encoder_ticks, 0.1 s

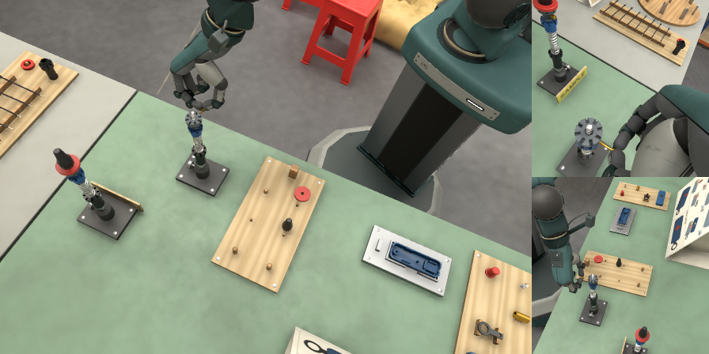R joints 22 26 97 34 50, 614 -186 181, 14 44 -89, 42 -83 -35, 0, tips 18 36 106, 19 52 108, 7 45 63. Torso joints 587. Camera 831 161 718, -35 -30 -89, -75 66 7
2299,2341,3147,2440,2621,0,18,36,106,19,52,108,7,45,63,587

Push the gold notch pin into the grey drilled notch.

2297,2344,3142,2442,2622,0,19,40,104,20,49,106,7,44,63,587
